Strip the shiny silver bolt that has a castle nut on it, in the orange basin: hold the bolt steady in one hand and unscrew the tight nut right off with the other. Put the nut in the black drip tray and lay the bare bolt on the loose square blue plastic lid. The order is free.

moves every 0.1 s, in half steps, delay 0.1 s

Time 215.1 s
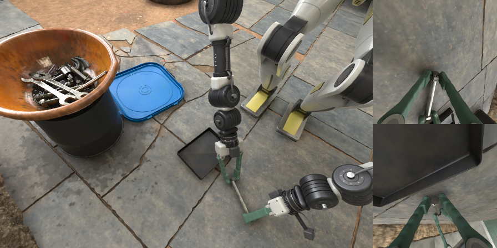C557 R561684305520577440595501533026e531567401 L571683270454588485416452474022e664565291

hold
hold
hold
hold
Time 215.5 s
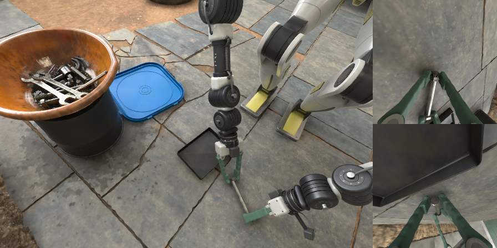C557 R561684305520577440594501533026e531567401 L571683270454588485416452474022e664565291

hold
hold
hold
R497538501 L551560519499504488500
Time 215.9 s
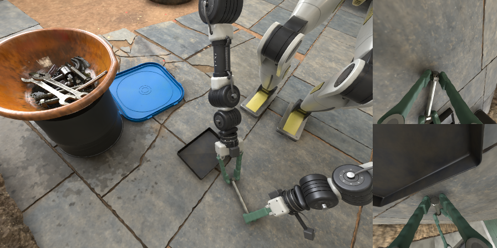C557 R561684305520577440594501533026e531567401 L571683270454588485416452474022e664565291

R493536501502500505500 L553558519497504496500
R488536498 L553558519497502501500
R484536496503500504500 L551556519496502503500
R480536496 L551556519495504504500
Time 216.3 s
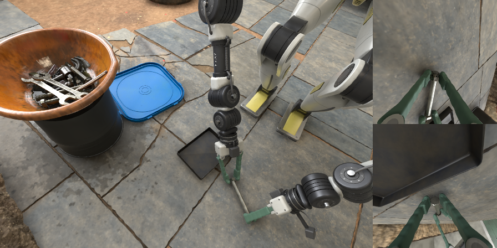C557 R561684305521577440594501533026e531567400 L571683271448584482420445475022e667566293

R476536494504502502500 L551556519495504504500
R470534493 L551556519495504504500
R468534492503502499500 L550556518496504503500
R468534492 L550558518497504496500
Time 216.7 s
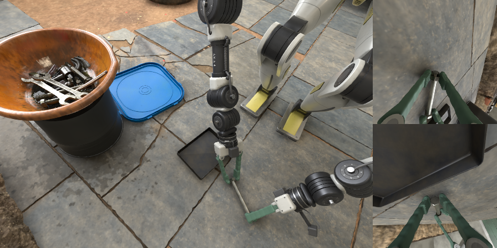C557 R560684304522577440594500534025e530567399 L572683271438575479428434478022e669566296

hold
R479536498
hold
R480536499504504505500
